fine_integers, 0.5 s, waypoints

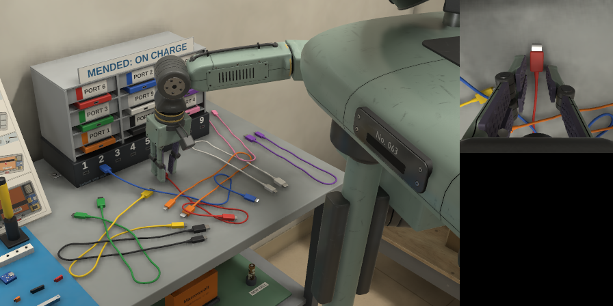R 682 252 27, 16 5 -99, 32 -95 0, 24. Base. Camera -392 490 737, 80 -29 -52, -33 -94 2
68188,25180,2736,-30649,-4980,-2619,2413,0,0,0

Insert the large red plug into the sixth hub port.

68181,25190,2077,-30642,-4985,-2641,11,7,4,0
